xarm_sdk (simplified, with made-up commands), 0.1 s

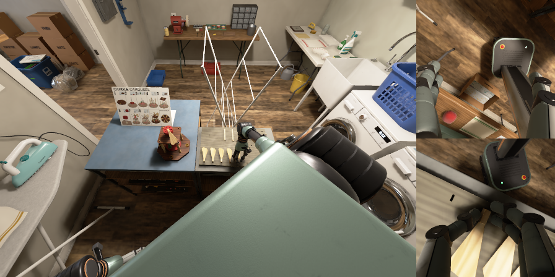R 303 -456 848, -36 30 -89, 22 95 23, 14, tips 0 -16 146, 12 15 147, -12 15 147. L 226 255 1011, 0 4 -100, -3 -100 -4, 126, tips 0 75 145, 12 -74 147, -12 -74 147. Base. Camera 109 -45 1684, 45 -35 -82, -61 -79 0
right.set_servo_cartesian([303.2, -455.5, 848.3, 165.3, -23.7, 173.0])
right.set_gripper_position(94)
right.move_thumb(0.0, -16.2, 145.5)
right.move_index(11.5, 15.1, 146.7)
right.move_middle(-11.5, 14.7, 147.0)
left.set_servo_cartesian([225.7, 255.4, 1011.3, -177.6, -0.2, -1.6])
left.set_gripper_position(850)
left.move_thumb(0.0, 75.1, 145.4)
left.move_index(11.5, -74.1, 146.5)
left.move_middle(-11.5, -74.1, 146.5)
base.move(0.0, 0.0, 0.0)

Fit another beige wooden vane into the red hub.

right.set_servo_cartesian([303.4, -455.7, 848.6, 165.2, -23.8, 173.1])
right.set_gripper_position(89)
right.move_thumb(0.0, -15.2, 145.5)
right.move_index(11.5, 14.9, 146.7)
right.move_middle(-11.5, 13.3, 147.0)
left.set_servo_cartesian([225.4, 255.3, 1011.4, -177.7, -0.2, -1.6])
base.move(0.1, 0.1, 0.0)
